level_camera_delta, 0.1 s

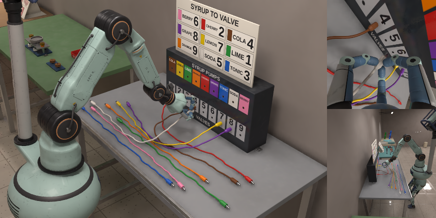R 117 991 1593, 62 67 41, 76 -38 -53, 12, tips 0 -16 132, 11 6 131, -12 8 133. Base. Camera 1101, 0 52 85, 100 0 0

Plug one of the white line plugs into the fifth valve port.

R503523520500497501488t500510493i500499501m510486488
